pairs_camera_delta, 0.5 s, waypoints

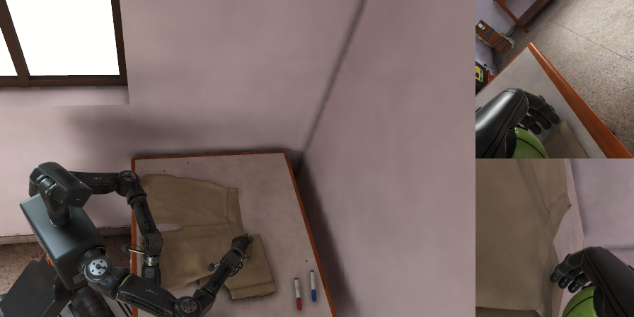R 37 398 1796, 49 42 76, -16 -82 55, 52, tips 15 13 124, 20 80 125, 4 80 125, -12 81 121, -28 82 109. L -363 520 1671, -13 64 76, -3 -77 64, 53, tips 15 -13 124, 21 -81 125, 4 -81 125, -13 -81 122, -27 -83 109. Base. Camera 1673, 13 -63 -77

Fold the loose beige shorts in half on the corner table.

R: position x=+0 y=+1 z=+3 rotation rx=+0.4 ry=-0.3 rz=+0.0 grip=-9 thumb thumb_x=+0 thumb_y=+5 thumb_z=+0 index index_x=+1 index_y=-5 index_z=+0 middle middle_x=+0 middle_y=-5 middle_z=+0 ring ring_x=+0 ring_y=-5 ring_z=+0 little little_x=+0 little_y=-4 little_z=+0 | L: position x=-1 y=+0 z=+3 rotation rx=+0.5 ry=+0.0 rz=+0.1 grip=-9 thumb thumb_x=+0 thumb_y=-5 thumb_z=+0 index index_x=+0 index_y=+5 index_z=+0 middle middle_x=+0 middle_y=+5 middle_z=+0 ring ring_x=+0 ring_y=+5 ring_z=+0 little little_x=+0 little_y=+4 little_z=+0 | base forward=+0 left=+0 turn_left=+0.0
